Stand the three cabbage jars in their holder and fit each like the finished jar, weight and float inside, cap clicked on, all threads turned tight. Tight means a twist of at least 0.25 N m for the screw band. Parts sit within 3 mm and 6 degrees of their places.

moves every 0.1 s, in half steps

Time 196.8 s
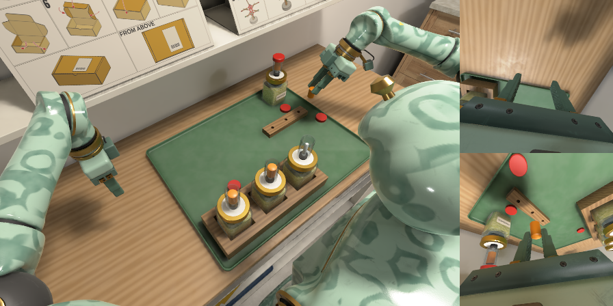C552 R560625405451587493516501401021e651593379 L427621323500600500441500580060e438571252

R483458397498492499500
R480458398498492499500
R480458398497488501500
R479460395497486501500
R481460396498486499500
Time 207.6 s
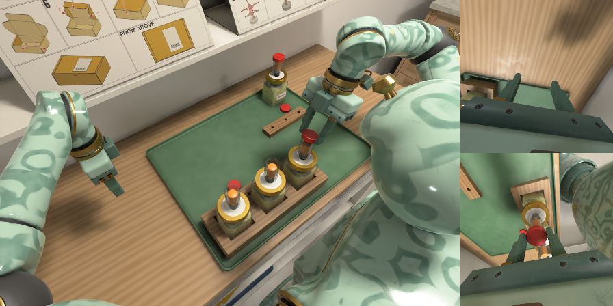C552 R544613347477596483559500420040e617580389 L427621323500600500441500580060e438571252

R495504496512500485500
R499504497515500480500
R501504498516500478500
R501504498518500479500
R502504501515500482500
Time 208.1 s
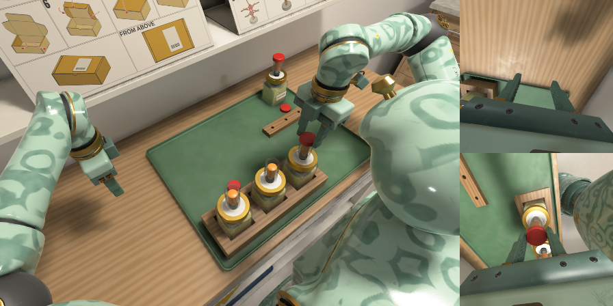C552 R543614346495600496560500420040e606571387 L427621323500600500441500580060e438571252

R504504501508500488500
R504504501
hold
hold
hold
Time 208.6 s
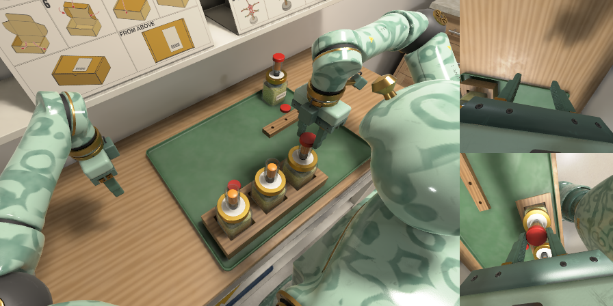C552 R543615347500600500560500420040e603569386 L427621323500600500441500580060e438571252

hold
R502504501
R502508501
R500514500
R500518500
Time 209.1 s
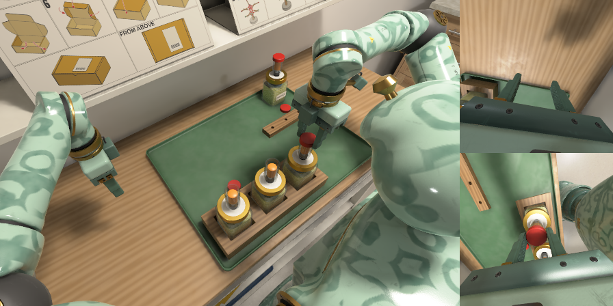C552 R543615347500600500559500420040e603570386 L427621322500600500441500580060e438571252

hold
R502514501
R502498501
R500482500
R501478498
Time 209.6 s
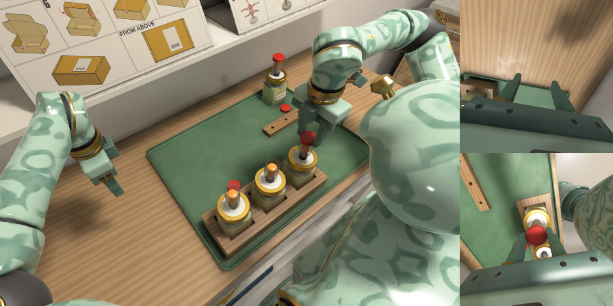C552 R543614347500600499559499420040e603569386 L426621323500600500441500580060e438571252

R501486498502500501500
hold
R500498500
hold
hold
R502508501
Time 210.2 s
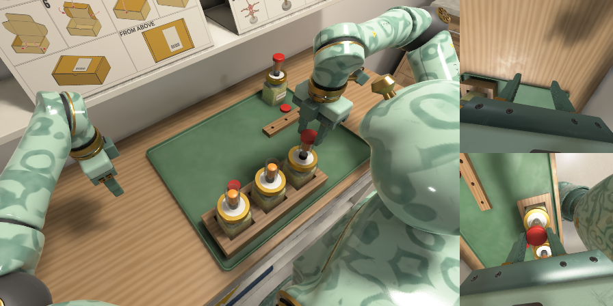C552 R543612347500600500559500420040e603568386 L427621323500600500441500580060e438571252

R502516501
R500516500
R501510498500500500513
R501504498
hold
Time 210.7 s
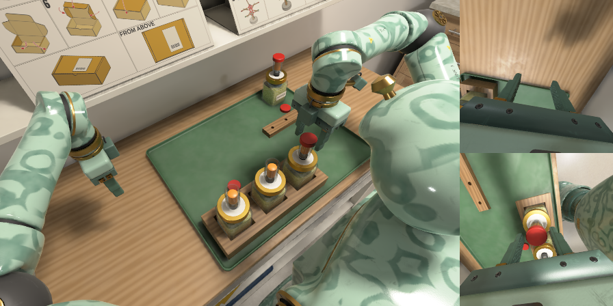C552 R543615347500600500559500420053e603570386 L427621323500600500441500580060e438571252

hold
R502496501
R510472508500496500500
R521452520503492499506
R529462546503482497500
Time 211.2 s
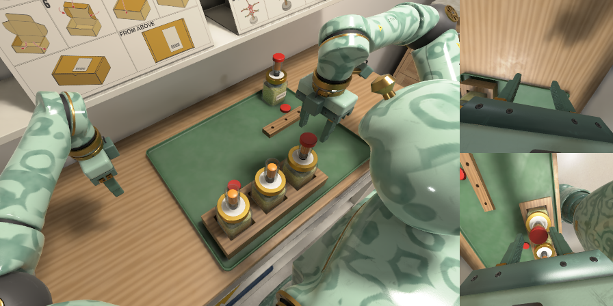C552 R546609350501600501563501422059e606567385 L427621322500600500441500580060e438571252

R530484572504470495500
R523504586506466494500
R512516589508466494500
R505524589508466494500
R502530587508466494500
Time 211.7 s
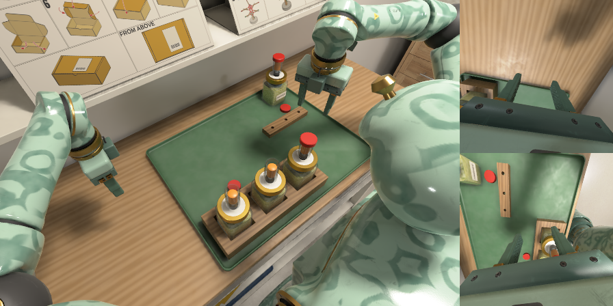C552 R550611371504600506582500443059e618567385 L427621322500600500441500580060e438571252

R499540589510464495500
R495548589510466497500
R491556586510466497500
R490562583510466497500
R492566580511466499500
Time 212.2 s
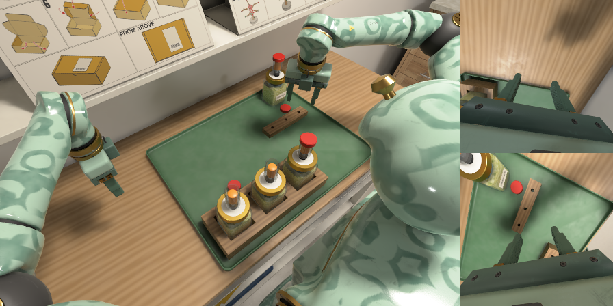C552 R549626396504599515597500475059e619572387 L427621323500600500441500580060e438571252

R493566574511466499500
R494564568511466499500
R495562564511466499500
R497558558510466501500
R500556555510464501500
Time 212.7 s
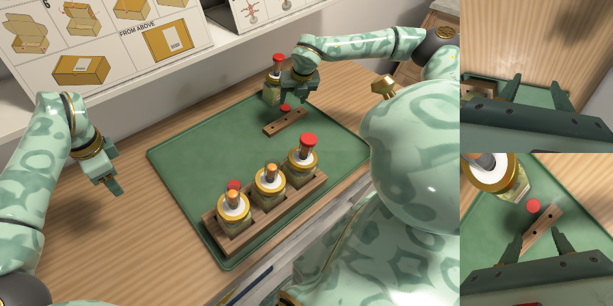C552 R548643414498597524600500507059e620581389 L427621323500600500441500580060e438571252

R501554553510464501500
R501554551509466503500
R501550545509468503500
R500542538508472503500
R500526523506482502500
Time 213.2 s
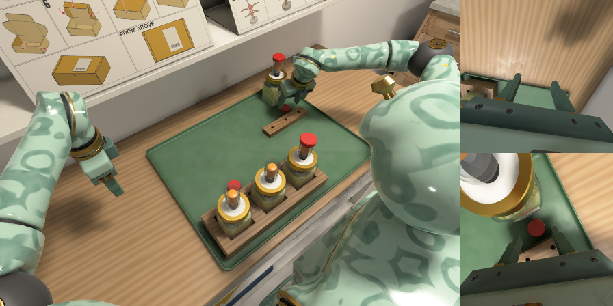C552 R548655425490595529594500534059e622589390 L427621323500600500441500580060e438571252

hold
R500500500
hold
hold
hold
R497514503
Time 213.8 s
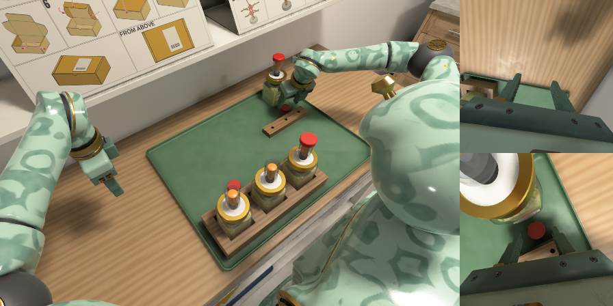C552 R548656427488595529593500537059e623589390 L427621323500600500441500580060e438571252

R495530509500500500490
R496530511
R497520508
R499508502
R501502498
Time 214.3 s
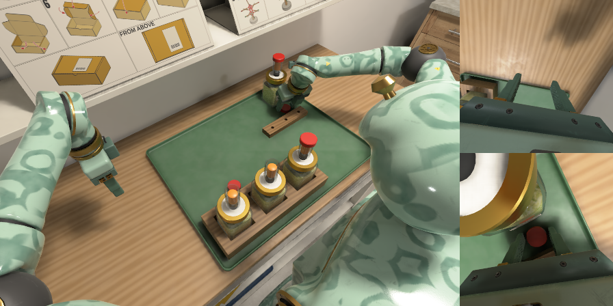C552 R547662429488595529593500537049e620592391 L427621323500600500441500580060e438571252

hold
R501500498500500500460
R500498500500500500460
R500498500500500500460
hold
R493486491
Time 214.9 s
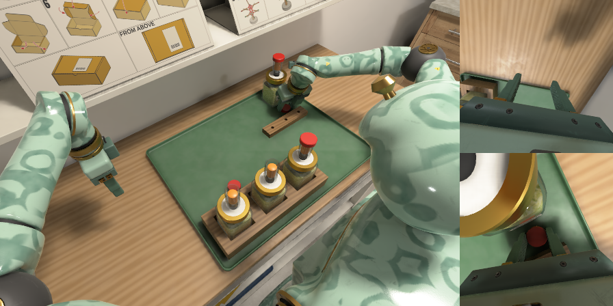C552 R547662429488595529593500537039e620592391 L427621323500600500441500580060e438571252

R477462475
R462444457
R452440443
R449442434
R451444426
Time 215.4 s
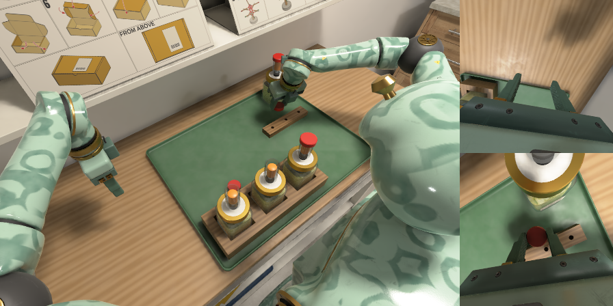C552 R536649417488595530593500537039e614585391 L427621323500600500441500580060e438571252

R457448422
R459450416
R462452413
R467454410
R470456409
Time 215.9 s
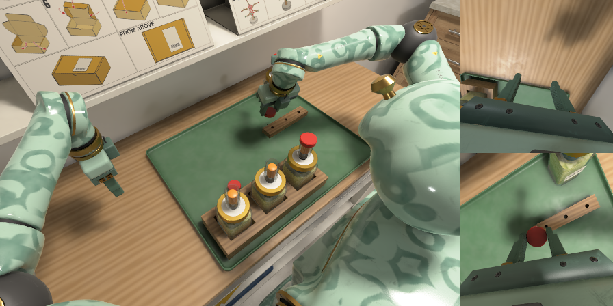C552 R525636394488595530593500536039e603576388 L427621323500600500441500580060e438571252

R469456411
R467458410
R467458410
R470456409
R470456409
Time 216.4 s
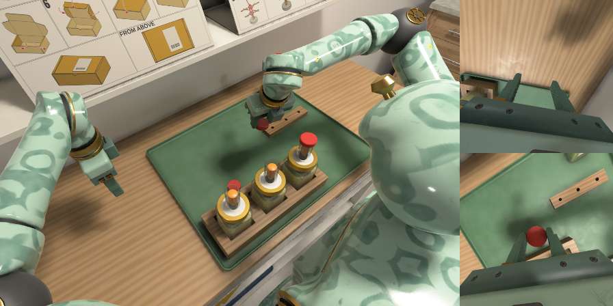C552 R517624370488595530593500536039e589566382 L426621323500600500441500580060e438571252

R469454411
R469456411
R469458411498498499500
R469462407
R468468404
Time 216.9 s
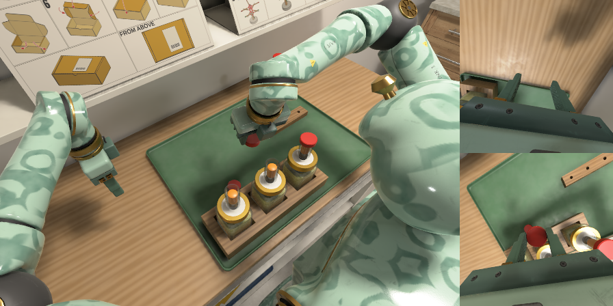C552 R508612346489595529593500537039e573557371 L427621323500600500441500580060e438571252

R468472404
R468480404
R468488402
R472494410
R479500427
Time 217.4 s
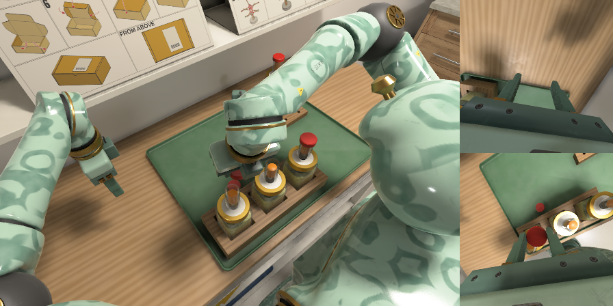C552 R499608322489595530593500537039e558553353 L426621322500600500441500580060e438571252

R486502449
R492502474
hold
hold
hold
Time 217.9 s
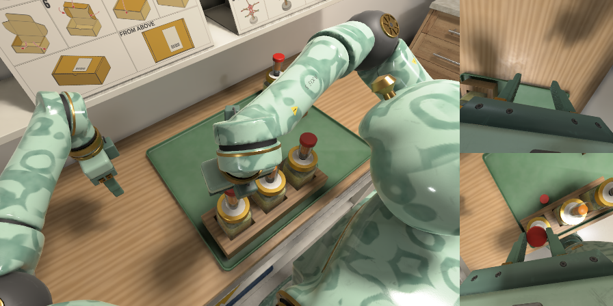C552 R496608313488595529593500537039e554553348 L427621323500600500441500580060e438571252

hold
R501498498
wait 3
R499504504491500497500
R497508508480500491500
R497510509476500490500
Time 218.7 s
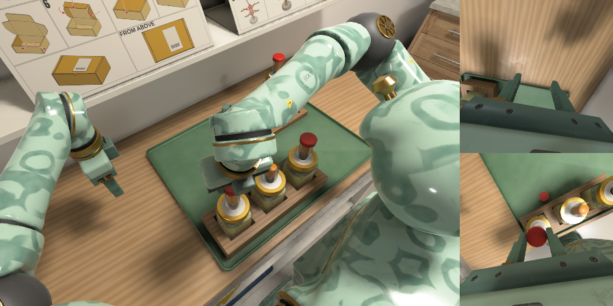C552 R496609314491597522593500537039e554555350 L427621322500600500441500580060e438571252

R497508508475500492500
R499510504475500492500
R499512502480500491500
R504508495487500494500
R506502489496500499500
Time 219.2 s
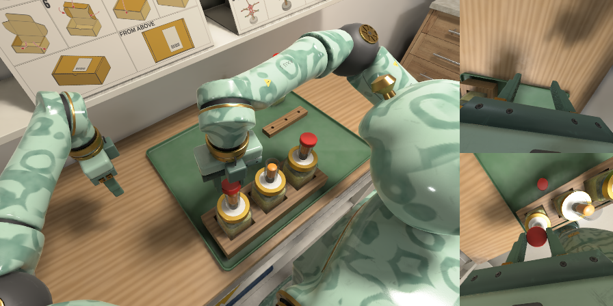C552 R496612315499600503593500537039e554562357 L426621323500600500441500580060e438571252

R506500489509500505500e498498495
R505502493518500508500
R501504496523500508500
R501506498525500508500
R501506498526500511500
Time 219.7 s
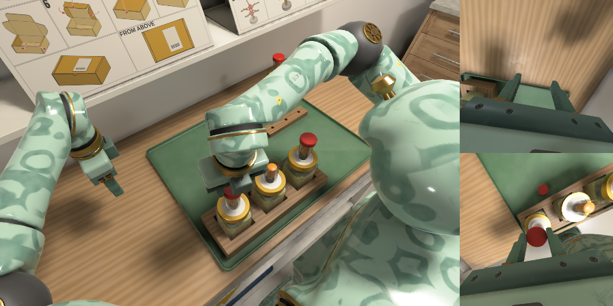C552 R496613313493598518593500537039e553559353 L426621323500600500441500580060e438571252

R503504499524500510500
R502504501513500505500
R499502504504500501500
R499502502
hold
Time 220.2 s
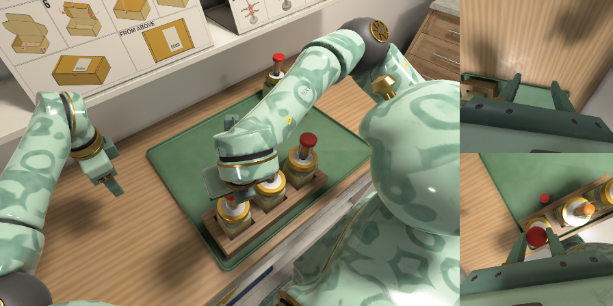C552 R496614313488595529593500537039e553556349 L427621323500600500441500580060e438571252

hold
hold
R499506502
R499508502
R499512502
R499516502
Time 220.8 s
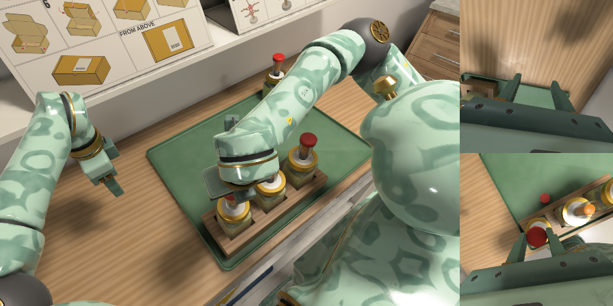C552 R496614313488595529593500537039e553556349 L427621322500600500441500580060e438571252

R499516502
R499512504
R499498502
R500482500
R501478498
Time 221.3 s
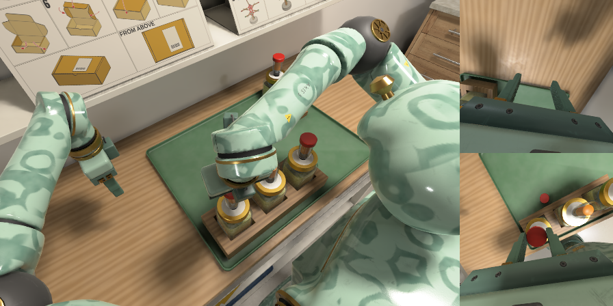C552 R496613314489595529593500537039e553555349 L426621323500600500441500580060e438571252

R503484499
hold
hold
R500500500
hold
hold
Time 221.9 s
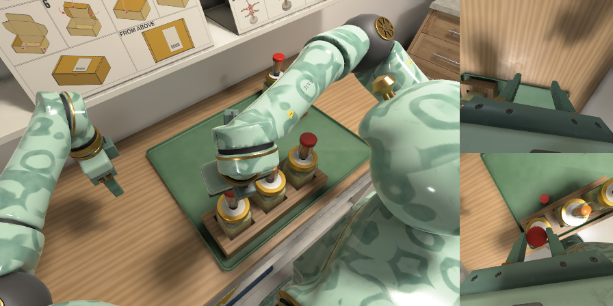C552 R496611313488595529593500537039e553554349 L427621322500600500441500580060e438571252

R501508498
R501518498
R500516500
R500510500500500500514
hold
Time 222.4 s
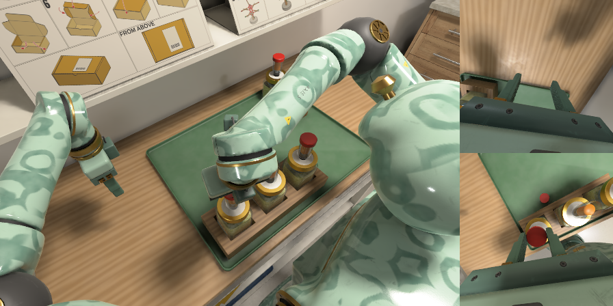C552 R496614313489595529593500537051e552556349 L427621323500600500441500580060e438571252

hold
hold
R501498503
R495490513496500499500
R488486528489500496500
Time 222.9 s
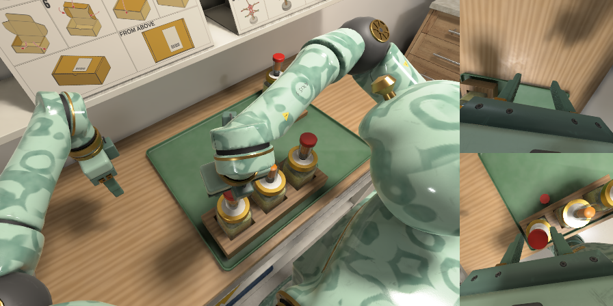C552 R495613315489596527593500537053e553556350 L427621322500600500441500580060e438571252

R479506550479500493500
R469528570474500491506
R471538579474500489500e503558552
R474540580476500490500e502554543
R485548575477500492500
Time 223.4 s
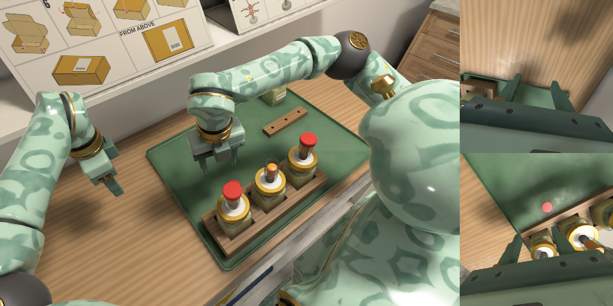C552 R488622335499600504593500537059e554567362 L426621323500600500441500580060e438571252

R494558566479500493500
R511576542481500493500
R525588519485500495500
R532592507485500495500
R530588504485500495500
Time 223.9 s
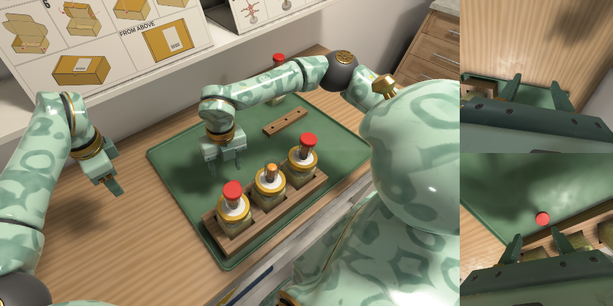C552 R493644343505599487593500537059e558583372 L427621323500600500441500580060e438571252

R526578505486500493500
R520562505489502494500
R509534503494500498500
R506510502498500499500
R503500499
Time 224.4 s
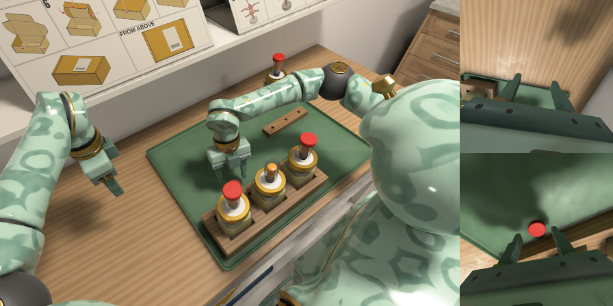C552 R496656344508598480593500537059e561593376 L427621323500600500441500580060e438571252

hold
hold
R500498500
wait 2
R503516497
R505534493500500500489
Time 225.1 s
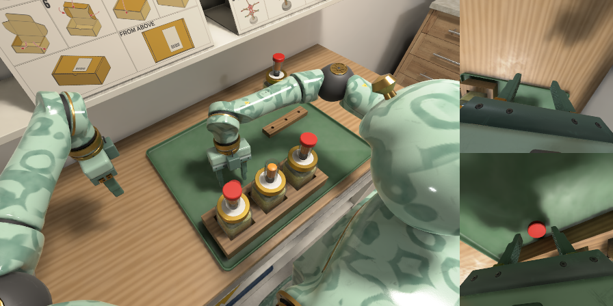C552 R497657344508598480593500537059e561594376 L427621323500600500441500580060e438571252

R505534493
R504522495
R503512497
hold
hold
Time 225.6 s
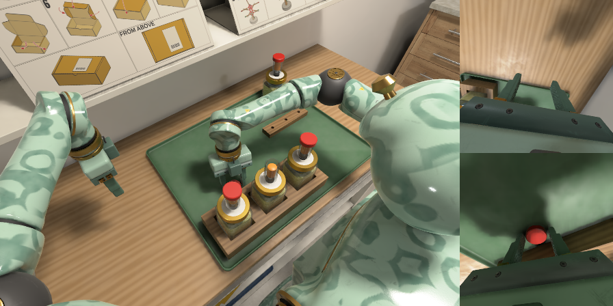C552 R497663342508598480593500537048e561597376 L427621323500600500441500580060e438571252

R500498500500500500460
R500498500500500500460
R501498498500500500460
hold
R502494501
R504468501
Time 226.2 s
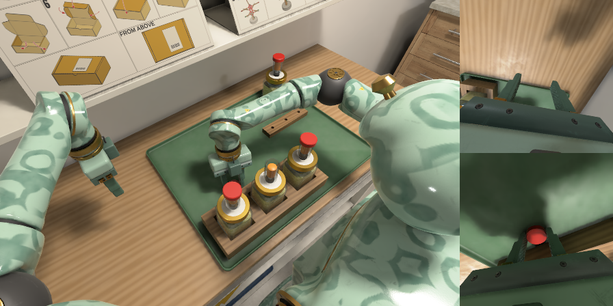C552 R497662343508598480593500537039e561597376 L426621323500600500441500580060e438571252

R508436501
R513416500e514458507
R515408499
R516406495
R520404492
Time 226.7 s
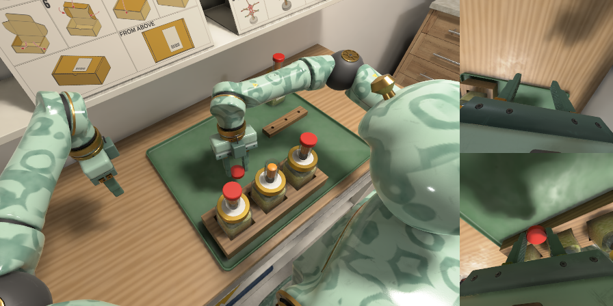C552 R500640343507598480593500536039e564585377 L426621323500600500441500580060e438571252

R521406488
R522406486
R525410483
R531412479
R543420473
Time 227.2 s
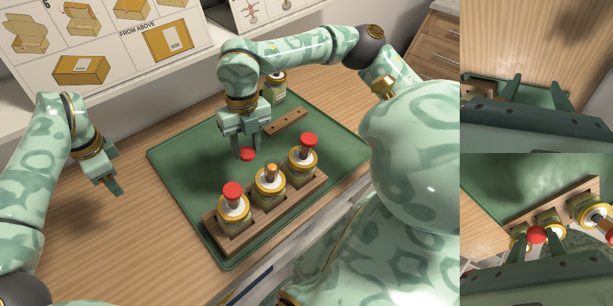C552 R506615339508598480593500536039e569570376 L426621323500600500441500580060e438571252

R555436470
R553468474
R545498480
R528508486
R513504494
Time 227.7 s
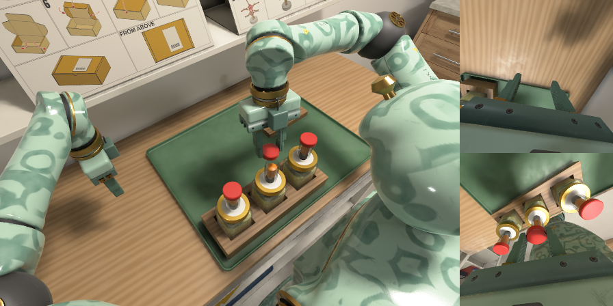C552 R518608333508598480593500536039e577566378 L427621323500600500441500580060e438571252

R505500498500498500500
hold
R501500498500500500500
hold
hold
hold
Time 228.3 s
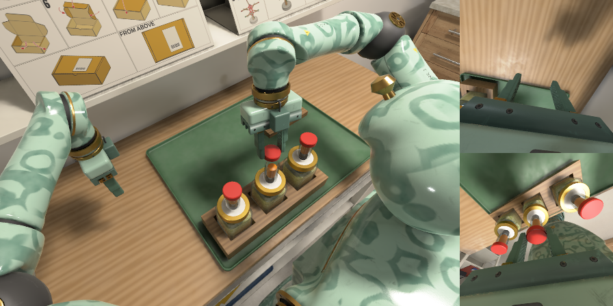C552 R519608332508598480593500537039e577566378 L426621323500600500441500580060e438571252

R501506496485500495500
R500514494470500488500
R500518494465500486500
R503516492467500486500
R504510489479500493500
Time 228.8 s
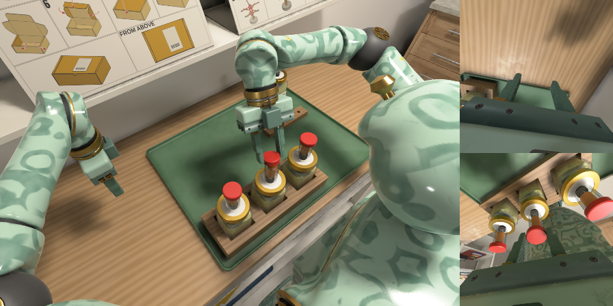C552 R519612331518588456593500537039e575576381 L426621323500600500441500580060e438571252

R507504486
R506502487508500503500
R503502492517500506500
R501504496522500510500
R501506498526500511500
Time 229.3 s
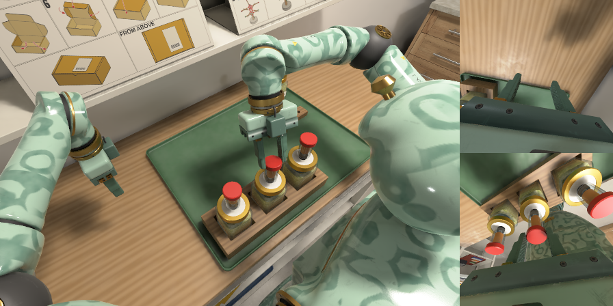C552 R520613329513593466593500537039e575575381 L426621323500600500441500580060e438571252

R503504499526500511500
R501504498523500508500
R499504502515500505500
R499504504
hold
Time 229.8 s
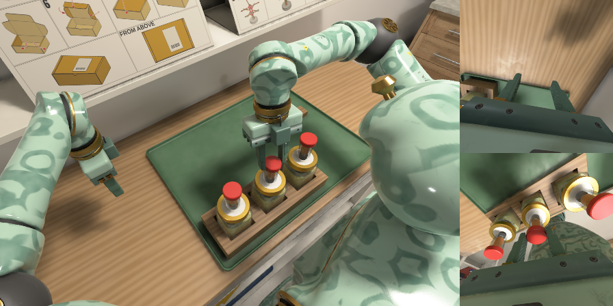C552 R519614329508598480593500537039e575570379 L427621323500600500441500580060e438571252

hold
hold
R500502500500500500512
hold
hold
hold
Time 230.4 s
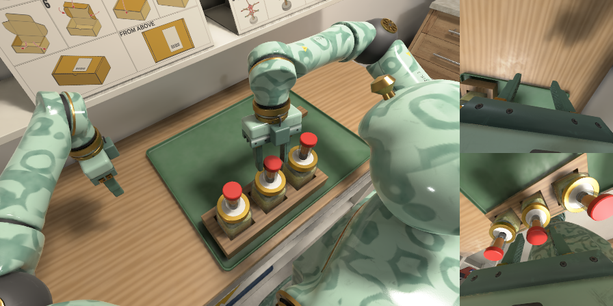C552 R519615329508598480593500537051e575570379 L426621323500600500441500580060e438571252

R503498499506500502500
R503498497516500508500
R503498497524500510500
R501500498528500512500
R500502500523500508500
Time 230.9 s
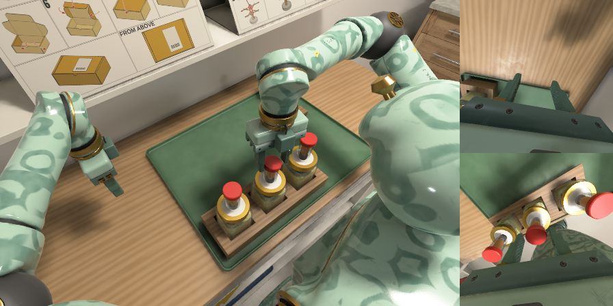C552 R520615329501600496593500537051e575565376 L427621322500600500441500580060e438571252

hold
hold
hold
R500498500500500500460
R501498498500500500460
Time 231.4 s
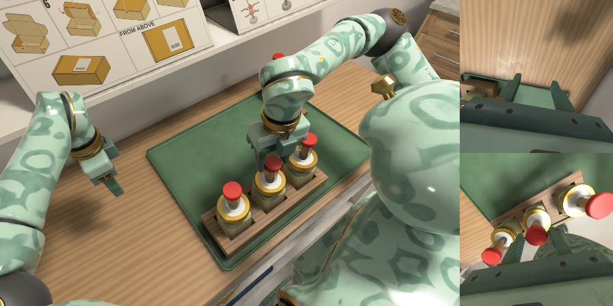C552 R519615329500600500593500537046e575564375 L427621323500600500441500580060e438571252

R503498499500500500460
R503500499500500500490
R500502500500500500490
R500506500500500500490
R501512498
